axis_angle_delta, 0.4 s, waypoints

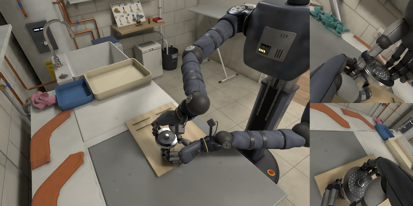R 651 -30 127, 1 0 -100, 49 -87 0, 89, tips 13 -5 124, 20 99 125, 4 99 125, -12 94 121, -28 94 107. L 649 -29 68, 39 -88 -28, -91 -41 0, 46, tips 17 -16 125, 21 -77 125, 4 -78 126, -12 -77 121, -27 -72 109. Base. Camera 904 351 684, -38 -67 -64, -84 54 -8

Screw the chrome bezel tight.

right position: 0.1 -0.1 0.2; rotation: -0.02 0.00 1.00 18.3; gripper: 9.6; thumb: 0.2 -0.7 -0.1; index: 0.1 0.7 -0.1; middle: 0.0 0.8 0.0; ring: 0.0 1.0 0.0; little: 0.0 0.8 -0.4
left position: -0.1 -0.1 0.0; rotation: -0.58 -0.81 0.07 0.2; gripper: 3.2; thumb: -0.1 -3.6 -1.1; index: 0.0 2.3 -0.5; middle: 0.0 1.4 -0.3; ring: 0.0 0.4 0.0; little: -0.1 0.1 0.0
base: 0.0 0.0 0.0
